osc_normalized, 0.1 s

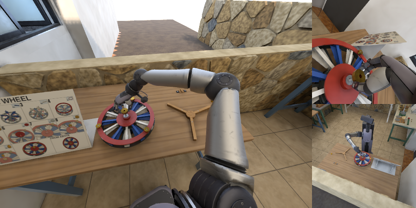R 509 -40 136, 1 7 -100, 20 98 7, 27, tips 13 17 104, 20 57 105, 5 56 105, -8 36 47. Base. Head -26 46. Camera 124 -37 541, 63 -30 -72, -43 -90 0

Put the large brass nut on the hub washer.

[0.000, -0.002, -0.027, 0.000, 0.000, 0.000, 0.70, 0.000, 0.000, 0.000, 0.000, 0.000, 0.000, 0.000, 0.000, 0.000, 0.000, 0.000, 0.000, 0.000, 0.000, 0.000, 0.000, 0.000]
